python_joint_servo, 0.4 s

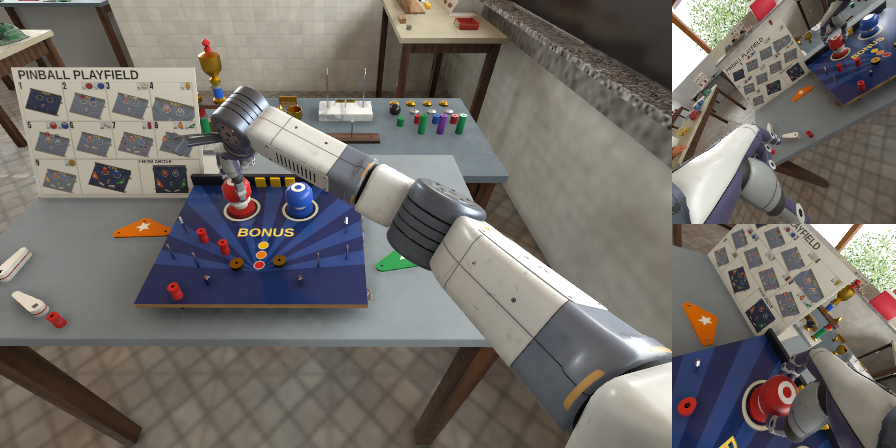R joints 75 0 -62 56 42 -70 33, 718 65 907, 0 2 -100, 96 30 1, 50, tips 15 13 124, 24 79 125, 7 79 125, -10 43 56, -22 42 51. L joints -26 67 59 128 82 -91 13, 377 442 1006, 0 0 -100, -99 10 0, 72, tips 15 13 123, 15 -106 124, 6 -43 75, -10 -40 66, -22 -39 59. Torso joints 619. Base. Head -13 44. Camera 130 -18 1335, 70 -16 -70, -22 -98 0
right.servo_j([1.303, 0.001, -1.085, 0.973, 0.735, -1.227, 0.573])
right.gripper.move(0.050)
right.move_thumb(0.015, 0.013, 0.124)
right.move_index(0.024, 0.079, 0.125)
right.move_middle(0.007, 0.079, 0.125)
right.move_ring(-0.010, 0.043, 0.056)
right.move_little(-0.022, 0.042, 0.051)
left.servo_j([-0.453, 1.173, 1.024, 2.227, 1.425, -1.580, 0.225])
left.gripper.move(0.072)
left.move_thumb(0.015, 0.013, 0.123)
left.move_index(0.015, -0.106, 0.124)
left.move_middle(0.006, -0.043, 0.075)
left.move_ring(-0.010, -0.040, 0.066)
left.move_little(-0.022, -0.039, 0.059)
torso.move(0.619)
base.move(0.000, 0.000, 0.000)
head.move(-0.221, 0.769)

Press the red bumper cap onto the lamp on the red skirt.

right.servo_j([1.285, 0.005, -1.109, 0.968, 0.733, -1.195, 0.583])
right.gripper.move(0.036)
right.move_thumb(0.017, 0.043, 0.118)
right.move_index(0.023, 0.064, 0.123)
right.move_middle(0.006, 0.063, 0.121)
right.move_ring(-0.010, 0.042, 0.056)
left.servo_j([-0.453, 1.174, 1.025, 2.227, 1.426, -1.581, 0.226])
left.move_little(-0.021, -0.039, 0.060)
